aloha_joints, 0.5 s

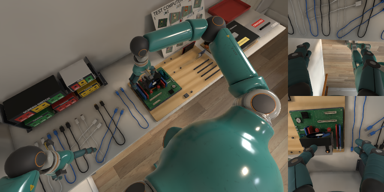R joints 114 48 -74 99 101 -91 -13, 469 -48 174, 0 0 -100, 1 100 0, 97, tips 0 -58 145, 12 57 147, -12 56 147. L joints 53 137 -31 131 -53 71 -65, 303 385 218, 0 0 -100, 0 -100 0, 126, tips 0 75 145, 12 -74 147, -12 -74 147. Torso joints 427. Base. Camera 133 149 795, 38 -21 -90, -58 -81 -5
[0.919, 2.388, -0.541, 2.289, -0.919, 1.238, -1.139, 1.00, 0.000, 0.075, 0.145, 0.012, -0.074, 0.147, -0.012, -0.074, 0.147, 1.989, 0.834, -1.297, 1.735, 1.756, -1.595, -0.219, 0.77, 0.000, -0.058, 0.145, 0.012, 0.057, 0.147, -0.012, 0.056, 0.147, 0.427, 0.000, 0.000, 0.000]

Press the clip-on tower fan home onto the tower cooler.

[0.920, 2.389, -0.536, 2.286, -0.916, 1.242, -1.138, 1.00, 0.000, 0.075, 0.145, 0.012, -0.074, 0.147, -0.012, -0.074, 0.147, 1.979, 0.836, -1.334, 1.747, 1.739, -1.552, -0.218, 0.77, 0.000, -0.058, 0.145, 0.012, 0.057, 0.146, -0.012, 0.056, 0.147, 0.426, 0.000, 0.000, 0.000]
